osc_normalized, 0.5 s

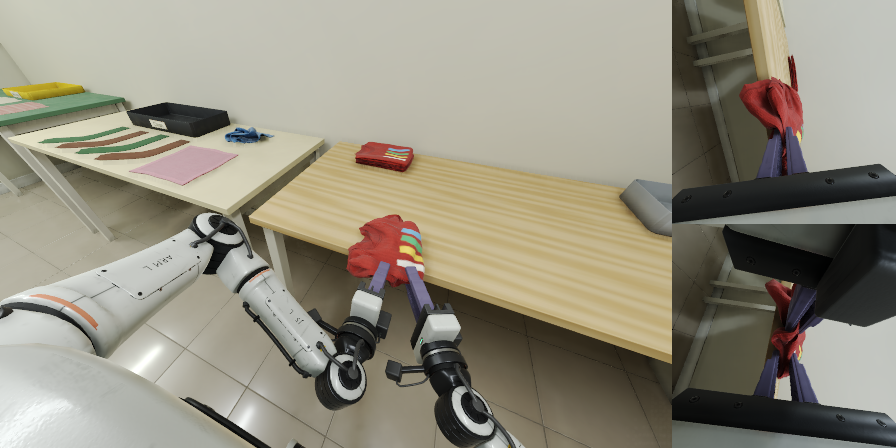R 521 10 10, 90 43 -7, 6 3 100, 19. L 504 72 20, 99 0 -14, 14 0 99, 8. Base. Head 24 40. Camera 148 35 448, 70 31 -64, 41 -91 0

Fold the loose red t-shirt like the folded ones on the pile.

[-0.040, -0.088, 0.027, -0.013, 0.025, -0.132, 0.72, 0.000, 0.000, 0.000, 0.000, 0.000, 0.000, 0.92, 0.000, 0.000, 0.000, 0.000, 0.000]
